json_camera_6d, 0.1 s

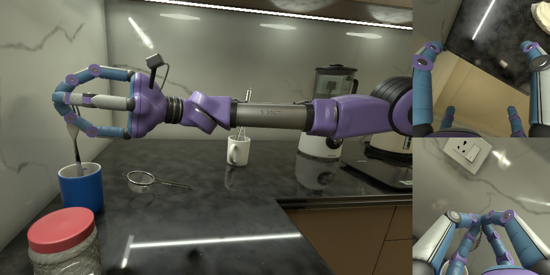R -254 -69 368, -92 -5 -39, -39 -12 91, 4, tips 0 -12 175, 11 -1 173, 1 11 175, -12 -1 175. L -99 104 -125, -5 96 27, 8 -26 96, 195, tips 0 110 179, 110 0 179, 0 -110 179, -110 0 179. Camera 1083, 5 -96 -27
{"right": {"position": [-0.254, -0.069, 0.368], "rotation": [0.096, -0.991, -0.094, -0.386, -0.124, 0.914], "gripper": 0.004, "thumb": [0.000, -0.012, 0.175], "index": [0.011, -0.001, 0.173], "middle": [0.001, 0.011, 0.175], "ring": [-0.012, -0.001, 0.175]}, "left": {"position": [-0.099, 0.104, -0.125], "rotation": [-0.995, -0.074, 0.065, 0.083, -0.265, 0.961], "gripper": 0.195, "thumb": [0.000, 0.110, 0.179], "index": [0.110, 0.000, 0.179], "middle": [0.000, -0.110, 0.179], "ring": [-0.110, 0.000, 0.179]}}

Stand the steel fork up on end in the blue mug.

{"right": {"position": [-0.249, -0.041, 0.358], "rotation": [0.119, -0.977, -0.176, -0.384, -0.209, 0.899], "gripper": 0.000, "thumb": [0.000, -0.009, 0.173], "index": [0.006, 0.000, 0.171], "middle": [0.001, 0.004, 0.170], "ring": [-0.004, 0.000, 0.171]}, "left": {"position": [-0.099, 0.104, -0.125], "rotation": [-0.995, -0.074, 0.065, 0.083, -0.265, 0.961], "gripper": 0.195, "thumb": [0.000, 0.110, 0.179], "index": [0.110, 0.000, 0.179], "middle": [0.000, -0.110, 0.179], "ring": [-0.110, 0.000, 0.179]}}
